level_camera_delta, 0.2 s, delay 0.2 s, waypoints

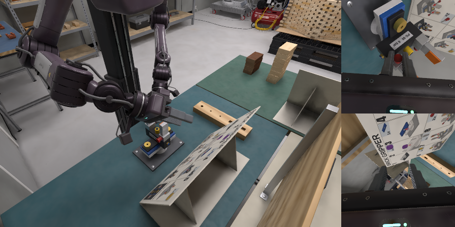R 28 364 361, 84 52 12, -51 70 50, 45. L -66 535 532, -9 52 -85, 51 -71 -49, 16. Base. Camera 1455, -1 68 73, 100 2 0

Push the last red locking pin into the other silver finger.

R500501500498499500500 L500500500501500500519 B500499500
